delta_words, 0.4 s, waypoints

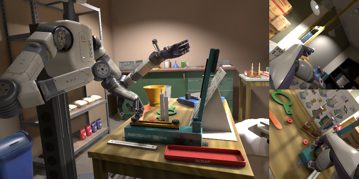R -32 230 751, 0 100 0, 99 0 13, 39, tips 15 21 124, 23 72 125, 7 78 126, -10 40 65, -21 39 59. L 221 -62 1013, -7 -12 -99, -97 22 4, 96, tips 15 12 123, 21 -106 124, 4 -106 125, -13 -107 122, -28 -104 102. Base. Camera 317, -1 16 99, 100 6 0

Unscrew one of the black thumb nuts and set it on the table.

R left 23 down 1 near 17 tipaway 0 close 5t500500500i500501500m499491499r500500500l500500500 L left 1 up 1 tipaway 0 B500500500
